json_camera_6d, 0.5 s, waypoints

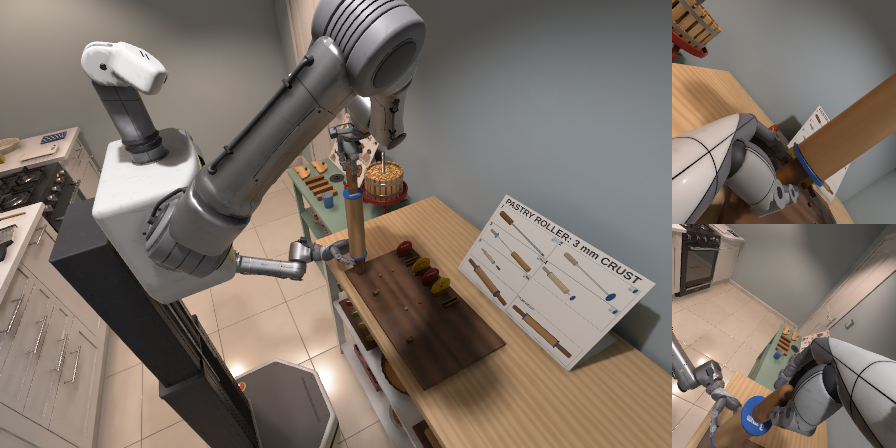R 40 -156 920, 10 77 63, -34 -57 75, 23, tips 15 30 135, 25 68 135, 6 70 136, -11 47 60. L 77 122 1153, 67 41 -62, -73 50 -46, 24, tips 15 -28 134, 25 -68 135, 6 -69 135, -12 -68 132. Base. Camera 1752, -10 -77 -63
{"right": {"position": [0.040, -0.156, 0.920], "rotation": [-0.937, 0.286, -0.201, -0.335, -0.569, 0.751], "gripper": 0.023, "thumb": [0.015, 0.030, 0.135], "index": [0.025, 0.068, 0.135], "middle": [0.006, 0.070, 0.136], "ring": [-0.011, 0.047, 0.060]}, "left": {"position": [0.077, 0.122, 1.153], "rotation": [-0.123, -0.763, -0.635, -0.729, 0.504, -0.464], "gripper": 0.024, "thumb": [0.015, -0.028, 0.134], "index": [0.025, -0.068, 0.135], "middle": [0.006, -0.069, 0.135], "ring": [-0.012, -0.068, 0.132]}, "base": [0.000, 0.000, 0.000]}

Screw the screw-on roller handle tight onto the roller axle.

{"right": {"position": [0.039, -0.156, 0.921], "rotation": [-0.936, 0.288, -0.201, -0.336, -0.570, 0.750], "gripper": 0.032, "thumb": [0.014, 0.024, 0.135], "index": [0.026, 0.074, 0.136], "middle": [0.006, 0.077, 0.136], "ring": [-0.012, 0.046, 0.060]}, "left": {"position": [0.077, 0.124, 1.154], "rotation": [-0.117, -0.761, -0.639, -0.728, 0.503, -0.466], "gripper": 0.010, "thumb": [0.013, -0.060, 0.122], "index": [0.023, -0.051, 0.129], "middle": [0.006, -0.058, 0.130], "ring": [-0.012, -0.062, 0.130]}, "base": [0.000, 0.000, 0.000]}
